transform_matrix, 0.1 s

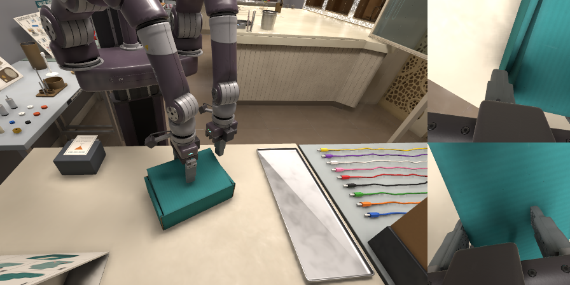R 436 -9 106, -3 0 -100, 100 -3 -3, 84. L 426 131 112, 0 0 -100, 8 -100 0, 0. Base. Camera 842 -179 581, -63 43 -64, 52 85 6
right matrix: 0.029 0.999 -0.027 0.436 1.000 -0.029 -0.003 -0.009 -0.003 -0.027 -1.000 0.106; gripper: 0.084
left matrix: 0.997 0.076 0.000 0.426 0.076 -0.997 -0.003 0.131 0.000 0.004 -1.000 0.112; gripper: 0.000
base: 0.000 0.000 0.000

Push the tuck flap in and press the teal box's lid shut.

right matrix: 0.025 0.993 -0.112 0.433 1.000 -0.026 -0.001 -0.010 -0.004 -0.112 -0.994 0.092; gripper: 0.080
left matrix: 1.000 0.007 0.000 0.456 0.007 -1.000 -0.004 0.119 0.000 0.004 -1.000 0.112
